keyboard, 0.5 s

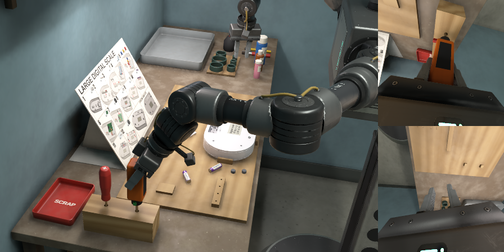R 238 736 1700, -1 99 14, -99 0 -12, 30. L -102 761 951, -50 86 9, -21 -1 -98, 42. Base. Camera 936, 3 53 85, 100 -5 0

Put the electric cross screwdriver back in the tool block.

L> s1 z22
